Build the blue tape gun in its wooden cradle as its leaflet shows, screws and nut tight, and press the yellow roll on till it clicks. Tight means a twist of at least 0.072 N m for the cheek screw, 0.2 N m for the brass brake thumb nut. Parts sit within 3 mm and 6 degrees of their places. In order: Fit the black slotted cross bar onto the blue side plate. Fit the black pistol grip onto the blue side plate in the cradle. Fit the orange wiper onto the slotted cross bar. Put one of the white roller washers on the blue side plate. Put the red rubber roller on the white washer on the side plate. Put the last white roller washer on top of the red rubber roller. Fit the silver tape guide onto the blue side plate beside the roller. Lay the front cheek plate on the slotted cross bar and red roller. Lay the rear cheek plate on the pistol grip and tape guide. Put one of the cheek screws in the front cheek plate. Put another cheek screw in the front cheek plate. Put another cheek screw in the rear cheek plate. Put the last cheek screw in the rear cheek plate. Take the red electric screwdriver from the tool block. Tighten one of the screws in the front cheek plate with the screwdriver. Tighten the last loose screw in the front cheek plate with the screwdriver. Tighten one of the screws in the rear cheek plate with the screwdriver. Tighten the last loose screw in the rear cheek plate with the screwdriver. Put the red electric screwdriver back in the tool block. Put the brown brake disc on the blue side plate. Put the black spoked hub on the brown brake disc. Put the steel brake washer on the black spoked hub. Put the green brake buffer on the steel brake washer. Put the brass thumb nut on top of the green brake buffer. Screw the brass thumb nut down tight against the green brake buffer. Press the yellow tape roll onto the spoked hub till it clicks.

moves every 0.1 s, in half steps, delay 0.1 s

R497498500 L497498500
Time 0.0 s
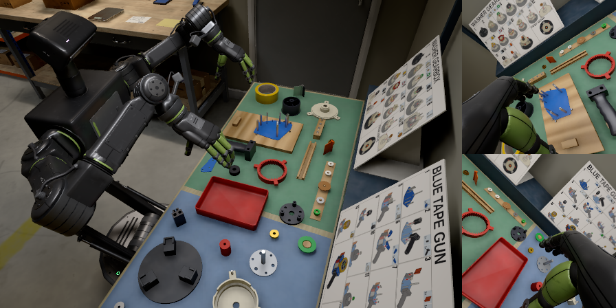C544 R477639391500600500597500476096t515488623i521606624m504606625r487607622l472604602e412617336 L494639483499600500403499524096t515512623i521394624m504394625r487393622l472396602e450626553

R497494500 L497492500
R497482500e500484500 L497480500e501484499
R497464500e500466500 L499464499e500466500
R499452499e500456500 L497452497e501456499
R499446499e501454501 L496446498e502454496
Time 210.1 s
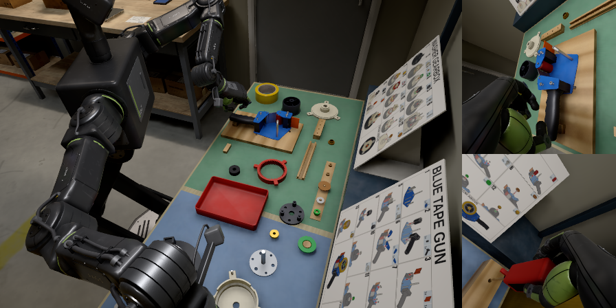C544 R498631270492598481593500462036t517521624i521571626m505571625r487570622l473585610e419614321 L494671481492596526404500472010t518470606i518435608m506456574r490460566l478461560e476594532

hold
Lt513494502i499494503m500500505r500500501
Lt535478500i499465510m499489532r500500517l501501504
Lt545460489i501441502m497446551r497473548l497492529
Lt533448475i508437486m498402527r493421545l487456544
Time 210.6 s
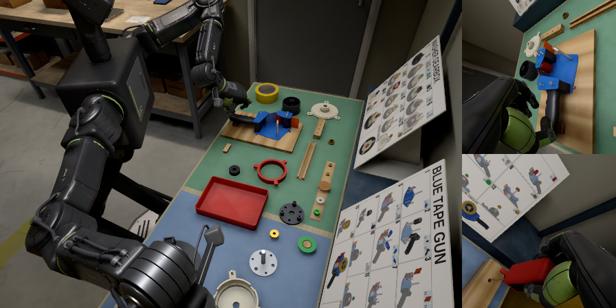C544 R498631270492598481593500462036t517521624i521571626m505571626r487570622l473585610e419614321 L494671481492596526404500472009t534463609i516423614m506456586r490461571l479462561e476594532

Lt506448467i509459480m500406492r493403513l479424523
Lt490463474i508482487m501446476r496427482l485428494
Rt500544482m500486495r501493498 Lt491484489i503496496m501489492r500479488l495466486
Lt495498501i498511510m500509507r501498498l500489491
Lt497515511i491539526m499545520r501520511l501504503
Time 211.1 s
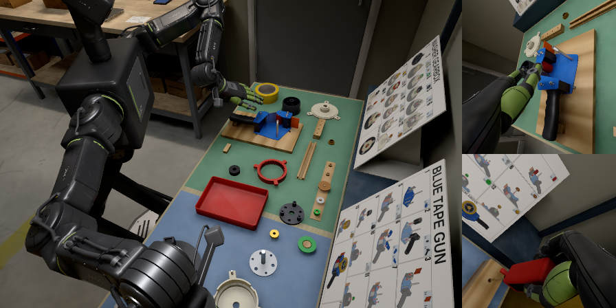C544 R498631270492598481593500462036t517521624i521571626m504571626r488570622l473585610e419614321 L494671481492596526404500472029t560398574i526358599m504349605r483361604l459383591e476594532

Lt489529514i491569527m500587501r503568510l506535514
Lt477541507i495575513m502588464r506591475l514571499
Lt469542495i500553500m502553451r506568451l515568469
Lt478527493i501525496m502516469r503525456l506539461
Lt488515497i501510497r501503481l505509475
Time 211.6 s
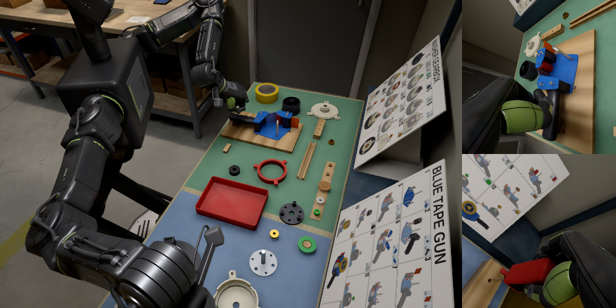C544 R498631270492598481593500462036t516521624i521571625m504571626r488570622l473585610e419614321 L494671481492596526404500472000t535439586i517443627m506454586r489457586l472453588e476594532

Lt496504498i500504499m500501496r500500494l503501492
R498490507 L500498503499498499500t498502499l501500495
R500476516500498500500 L517494507498490491500t498502499i500502500l501499496
R505462533499494499500 L538490512495480483500t498502499i500501500
R510466563499488499500 L553492517492472475500
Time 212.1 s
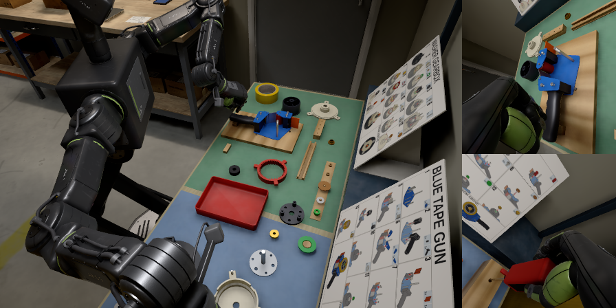C544 R498629271492598481593500463036t516521624i521571625m504571626r488570622l473585610e420614321 L496671481494597525405502469000t522455581i517452625m506457575r490460567l477462561e476594532

R514480592500486500500 L561496518492468470500
R515490604501484501500 L564500518495466467500
R518494607501482501500 L563504516496466466500e513516470
R519496609500482500500 L557514513498468467500e515520460
R518496610501482499500t500544481 L546524510502472472500e518534457
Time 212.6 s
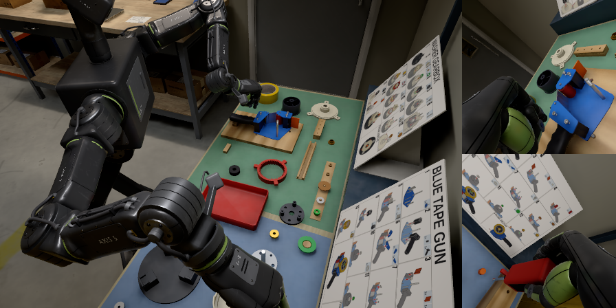C544 R503625294495598480597500475036t516521624i521571625m504571626r488570622l473586610e417615321 L513671486514597521422524442000t521456580i517453624m506457575r490460566l478461560e478597529

R518494610503482500500 L524534506501482483500e515536468
R518494610501480501500 L507534505500492492500
R519494612500480500500 L498520504
R519494612501482499500e522488507 L497506503
R518494610503482500500e528480507
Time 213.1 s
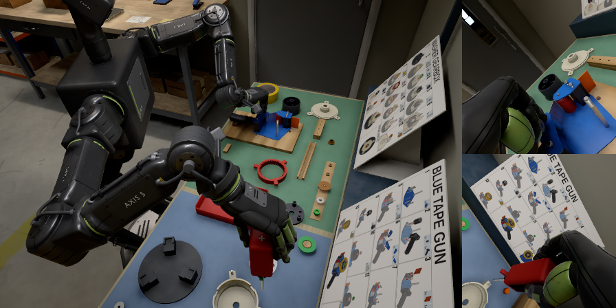C544 R509625326499598479600500495036t515521624i521571625m504571626r488571622l473586610e421613322 L520678487524594525435534432000t521456580i517453624m506457575r490460566l478461560e481604523

R518494607500482500500e536486508
R518496607500482500500e542488511
R519496609501482501500e547484514
R518492610500482500500
R518494610500482500500
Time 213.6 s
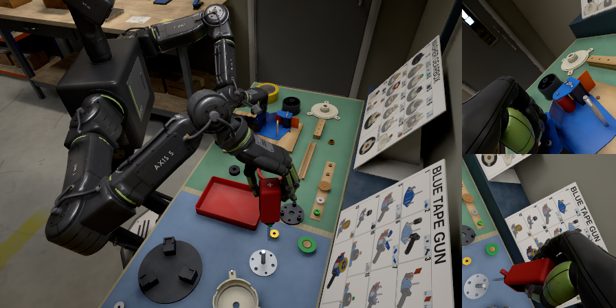C544 R514625356502598480599500512036t515521624i521571625m504571626r488571622l473586610e433609325 L520678487524594525435534432000t521456580i517453624m506457575r490460566l478461560e481604522

R518496610500482500500
R516494609501482499500
R518494607501482499500e560482535
R518496607500482500500e559476539
R519496609500482500500
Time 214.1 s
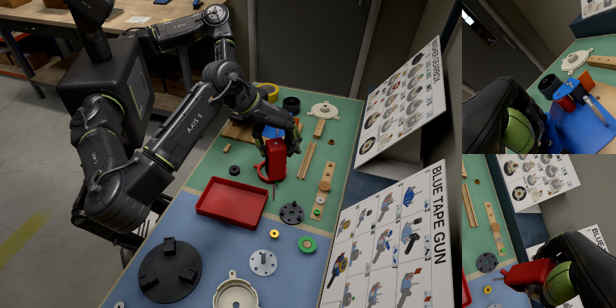C544 R519625382505598481596500527036t515521624i521571625m504571626r488571622l473586610e446605332 L520678487524594525435534432000t521456580i517453624m506457575r490460566l478461560e481604522

R518494610500482500500
R516494609500482500500
R518494607501482499500
R518496607501482499500e554486561
R518496607500482500500e553484568
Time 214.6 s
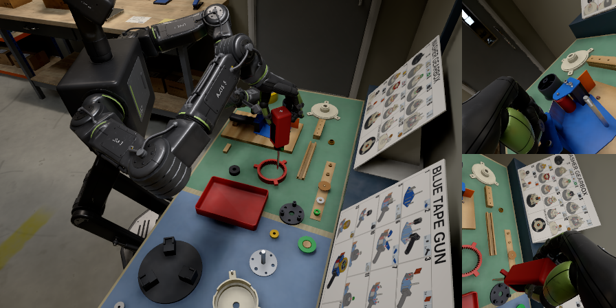C544 R525625411508598482590501543036t515521624i521571625m504571626r488571622l473586610e463600346 L520678487524594525435534432000t521456580i517453624m506457575r490460566l478461560e481604522

R516494609500482500500e549486574
R516496609499482499500e545492575
R516494609500482497500e542492580
R518494610501482499500e538494584
R518496607500482500500e533496588
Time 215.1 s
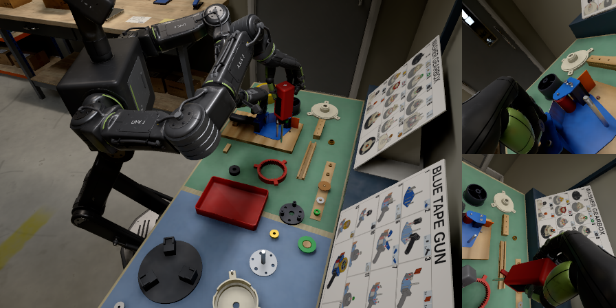C544 R531625444511598484581501559036t515521624i521571625m504571626r488571622l473586610e478596372 L520678487524594525435534432000t521456580i517453624m506457575r490460566l478461560e481604522

R516496606500482500500e527498591
R516496606501482499500e523498595
R516496606501482499500
R515496599500482497500
R514498592500484497500
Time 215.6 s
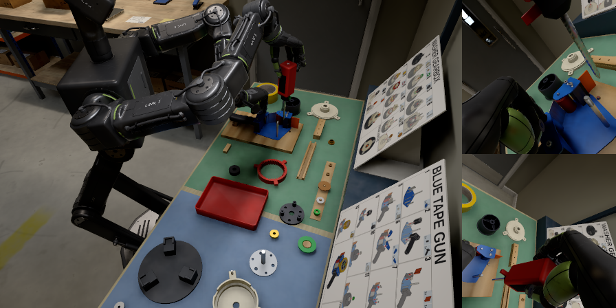C544 R536625470512598485571502571036t515521624i521571625m504571626r488571622l473586610e483596392 L520678487524594525435534432000t521456580i517453624m506457575r490460566l478461560e481604522

R512500577500486500500
R509504561500488500500t502544482m501485494r501493498e493498568
R505514539501492499500e494494538
R502520520e498502518
R501514504
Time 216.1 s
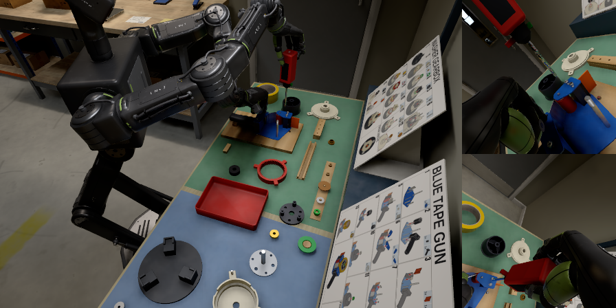C544 R539627490514598487561502579036t515521624i522571625m505571625r488571622l473586610e482596412 L520678487524594525435534432000t521456580i517453624m506457575r490460566l478461560e481604522

R499502499
hold
hold
hold
hold
R496496493 L497498497
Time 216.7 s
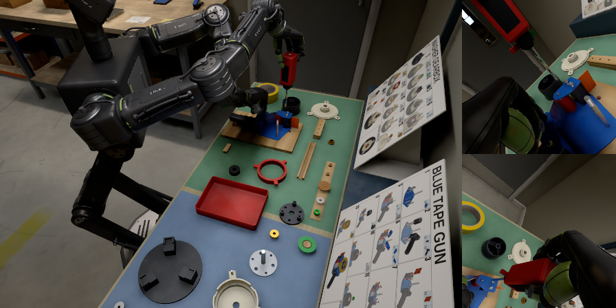C544 R539630491514598487561501579036t515521624i522571625m505571625r488571622l473586610e482597412 L520678487524594525435534432000t521456580i517453624m506457575r490460566l478461560e481604522

Rt503544481
hold
hold
hold
R502500496 L496502501
R507504493 L494508502
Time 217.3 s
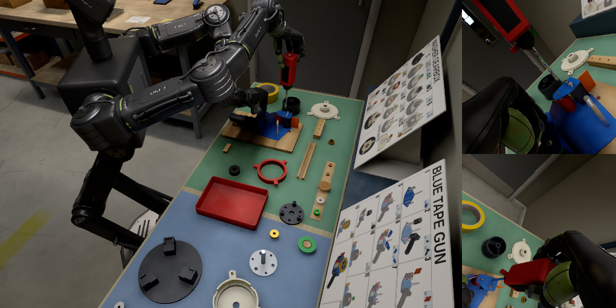C544 R539630490514598487561501579036t515521624i522571625m505571625r488571622l473586610e482597411 L520679487524594525435534432000t521456580i517453624m506457575r490460566l478461560e481604522

R507506493 L496510501
R504504496 L497510500
R502504496 L497508500
L497506500
R497498497t504544482 L497506497
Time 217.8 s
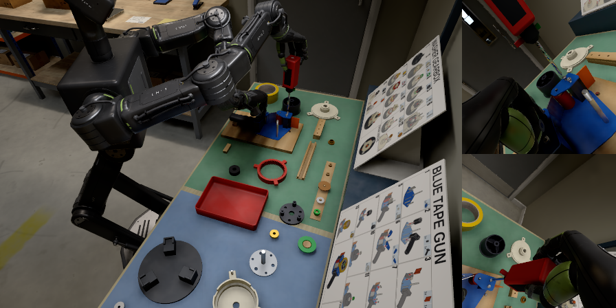C544 R542632489514598487561501579036t515521624i522571625m505571625r488571622l473586610e483598411 L520681488524594525435534432000t521456580i517453624m506457575r490460566l478461560e481606522

L497510497
L497510500
hold
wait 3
R499496501
hold
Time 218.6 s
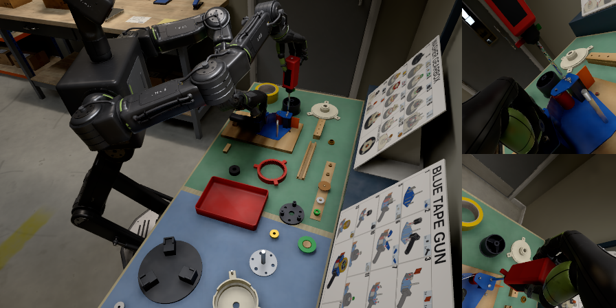C544 R542632489514598487561501579036t516520624i522571625m505571625r489571622l473586610e483599411 L520681487525594525436535432000t521456580i517452625m506457575r490460566l478461560e481607522

hold
hold
R497498497
R498500494
R498502494
R497502497
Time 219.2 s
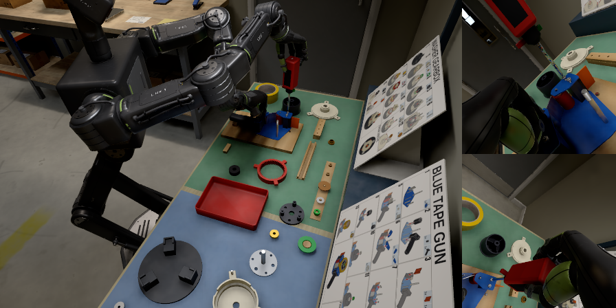C544 R542633489514598487561501579036t516520624i522571625m505571625r489571622l473586610e483599411 L520681487525594525436535432000t521456580i517452625m506457575r490460566l478461560e481607522

R499502499 L497510500
R499500499
hold
hold
R499502499
R499506499
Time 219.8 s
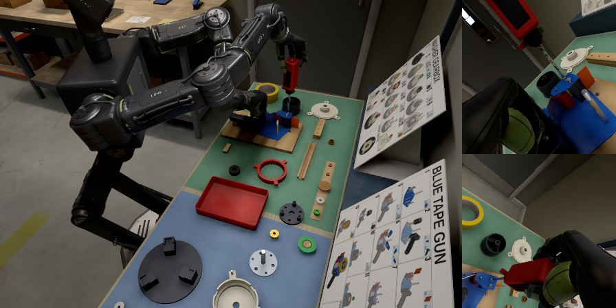C544 R542634489514598487561501579036t516520624i522571625m505571625r489571622l473586610e483599411 L520681487525594525436535432000t521456580i517452625m506457575r490460566l478461560e481607522

R497508500
R499510499
hold
hold
hold
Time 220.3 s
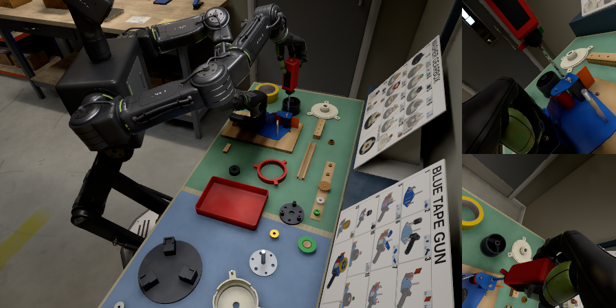C544 R541634489515598488561501579036t516520624i522571625m505571625r489570621l473586610e483600410 L520681487525594525436535432000t521456580i517452625m506457575r490460566l478461560e482607522

hold
R499510499
hold
Li500500499
hold
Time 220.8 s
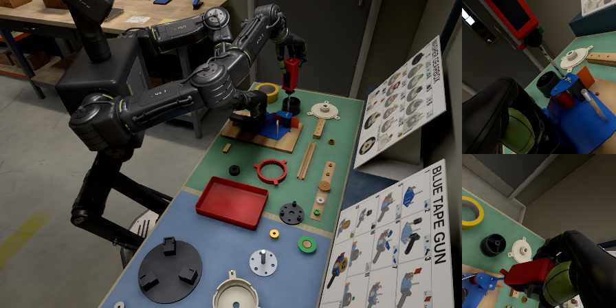C544 R541634489515598488561501579036t516520624i522571625m505571625r489570621l473586610e483600411 L520681487525594525436535432000t521456580i517452625m506457575r490460566l478461560e482607522

Li500499500
Li500500499
R500510497 Li500499500
hold
Li500498500
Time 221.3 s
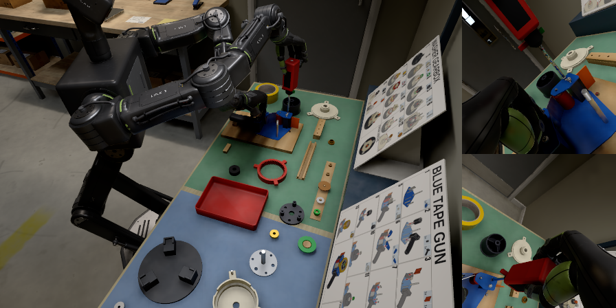C544 R542634489515598488561501579036t516520624i522571625m505571625r489570621l473586610e483600411 L520682488525594525436535432000t521456580i517453624m506457575r490460566l478461560e481607522

Li500498500
Li500497500
Li499497501
Li499496501
R499510499 Li499495501
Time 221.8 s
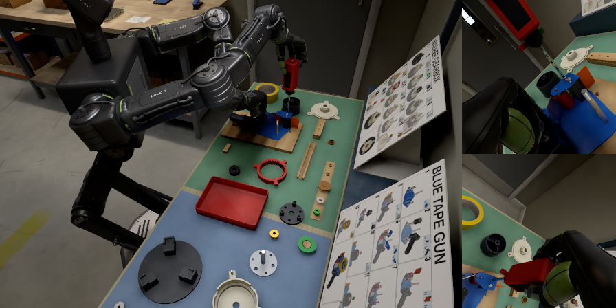C544 R542634489515598488561501579036t516520624i522571625m505571625r489570621l473586610e483600411 L520682487525594525436535432000t521456580i517452625m506457575r490460566l478461560e481607522

Li499495501
Li499494501
Li499494501
Li499493501
hold
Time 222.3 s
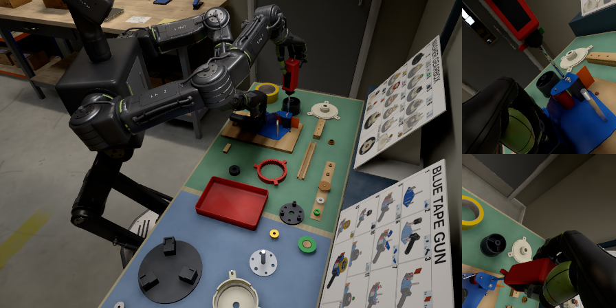C544 R542635489515598488561501579036t516520624i522571625m505571625r489570621l473586610e483600410 L520682487525594525436535432000t521456580i517451625m506457575r490460566l478461560e482607522

hold
hold
R499510499 Li499493501
Ri498474491m499486495r500494499
hold
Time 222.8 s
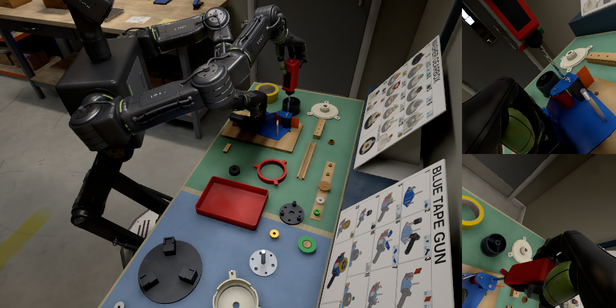C544 R541635489515598488561501579036t516520624i521571625m505571625r488570621l473586610e484600410 L520682487525594525436535432000t521456580i517450625m506457575r490460566l478461560e482607522

hold
hold
hold
R501510499
hold
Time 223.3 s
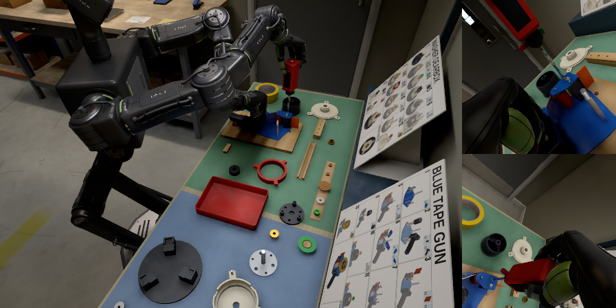C544 R541635489515598488561501579036t516521624i519571625m503570625r488570622l473586610e484600410 L520682487525594525436535432000t521456580i517450625m506457575r490460566l478461560e482607522

hold
Li499493501
Rt502544481
hold
hold
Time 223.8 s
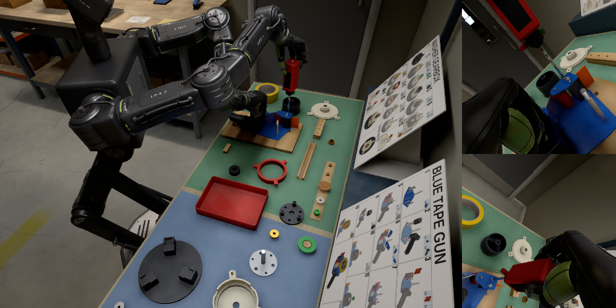C544 R542635489515598488561501579036t516521624i519571625m503571625r488570622l473586610e484600411 L520682487525594525436535432000t521456580i517450625m506457575r490460566l478461560e482607522

R499510499
hold
hold
hold
R500510500t501544481m502486495
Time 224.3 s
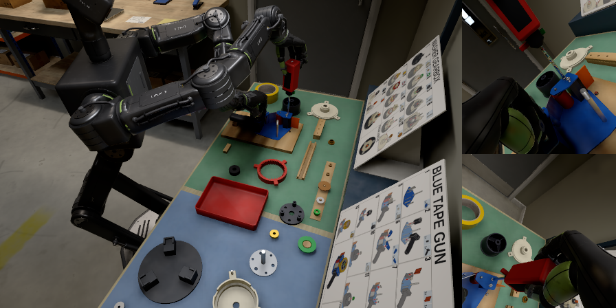C544 R542635489515598488561501579036t516521624i519571625m503571625r488570622l473586610e484600410 L520682487524594525435535432000t521456580i517450625m506457575r490460566l478461560e482607522

hold
Li499493501
hold
hold
hold
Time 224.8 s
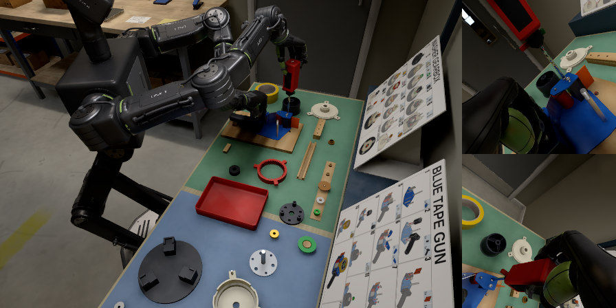C544 R542635489515598488561501579036t514520624i519571625m504571625r488571622l473586610e484600410 L520682487524594525435535432000t521456580i517450625m506457575r490460566l478461560e482607522

hold
hold
hold
hold
Li499492501
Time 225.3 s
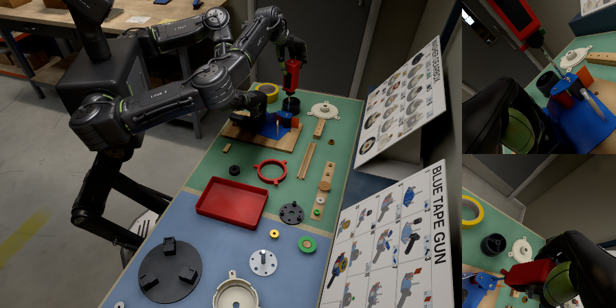C544 R542635489515598488561501579036t514520624i519571625m504571625r488571622l473586610e484600410 L520682487524594525435535432000t521456580i517450625m506457575r490460566l478461560e482607522

hold
hold
hold
hold
Li499494501
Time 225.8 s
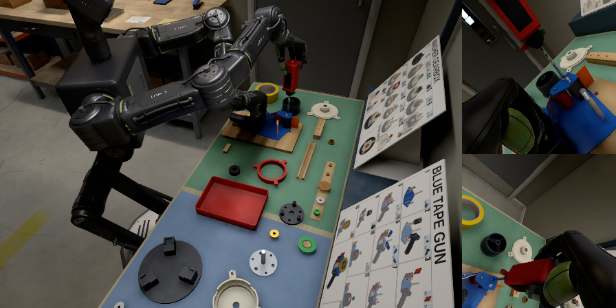C544 R542635489515598488561501579036t514520624i519571625m504571625r488571622l473586610e484600410 L520682487524594525435535432000t521456580i517449625m506457575r490460566l478461560e482607522

hold
Rt505544482i501475492m500486495
hold
hold
hold
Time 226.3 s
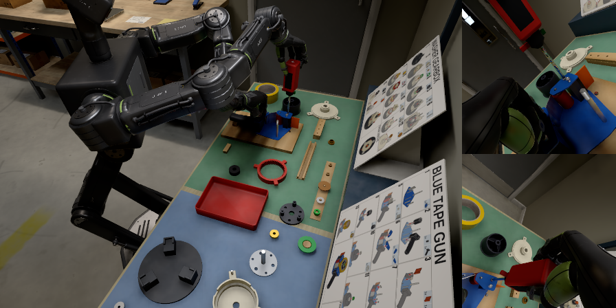C544 R542635489515598488561500579036t511520624i521569625m504571625r488572622l473586610e484600410 L520682487525594525435535432000t521456580i517449625m506457575r490460566l478461560e482607522

Rt508545481i499477492 Li499495501
hold
Rt511546481
R500506497499502501500
Rt514547481i499480493m500487496r499492498
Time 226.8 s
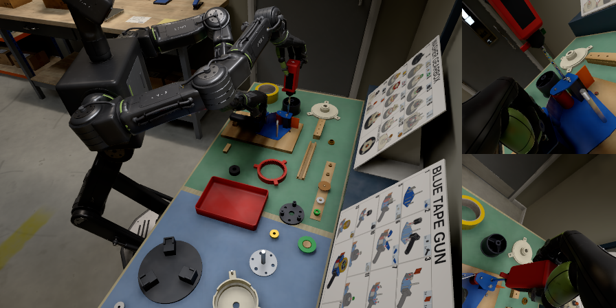C544 R542635489516598488560500580036t508518624i521567625m505570625r489573622l473586610e484601410 L520682487525594525436535432000t521456580i517449625m506457575r490460566l478461560e482607522

Li499496501
Rt516547481
hold
Li500497500
Li500498500
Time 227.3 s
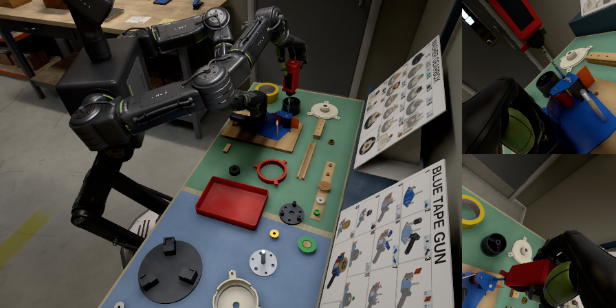C544 R542635489515598488560500580036t514519624i521569625m504570625r488571621l473586610e484601410 L520682487525594525436535432000t521456580i517448626m506457575r490460566l478461560e482607522

hold
Ri499477493
hold
hold
hold
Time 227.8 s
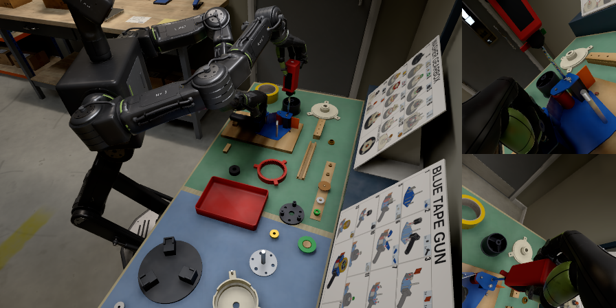C544 R542635489515598488560501580036t513519624i520569625m504571625r487572622l473586610e484601410 L520682487525594525436535432000t521456580i517450625m506457575r490460566l478461560e482607522

hold
Rt514546481
hold
hold
hold
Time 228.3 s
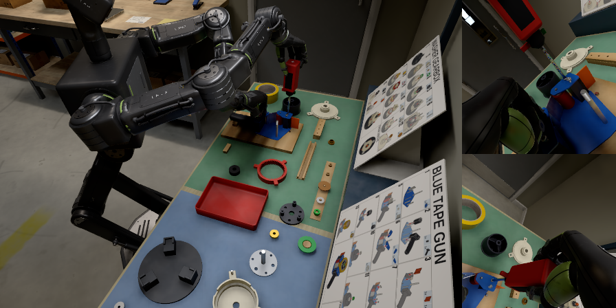C544 R542635489515598488560500580036t512519624i520569625m504571625r487572622l473586610e484601410 L520682487525594525436535432000t521456580i517450625m506457575r490460566l478461560e482607522

hold
Rt513546480i500477492 Li499496501
hold
hold
Li499497500
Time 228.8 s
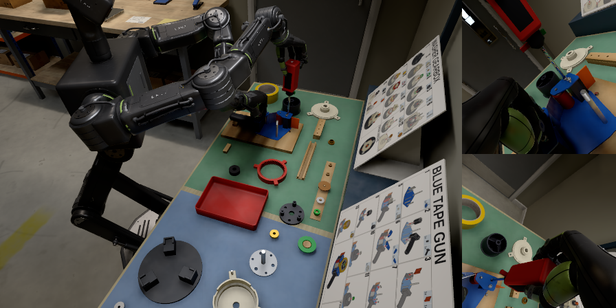C544 R542635489515598488560501580036t516520624i522570625m504571625r488571621l473586610e484601410 L520682487525594525436535432000t521456580i517449625m506457575r490460566l478461560e482607522

hold
hold
hold
hold
hold
